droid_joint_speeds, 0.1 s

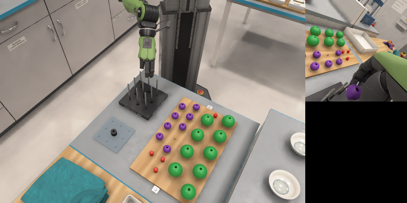R joints -25 24 134 -66 27, 369 -252 154, 14 -7 -99, 98 -15 15, 23, tips 15 28 124, 24 67 125, 7 66 125, -10 42 56. Torso joints 844. Base. Camera 1062 -321 843, -61 7 -79, 12 99 0

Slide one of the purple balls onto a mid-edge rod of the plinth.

[-0.23, 0.18, -0.01, 0.25, 0.20, 0.91, 0.000, 0.000, 0.000, 0.000, 0.000, 0.000, 0.000, 0.000, 0.000, 0.000, 0.000, 0.000, 0.000, 0.000, 0.000, 0.00]
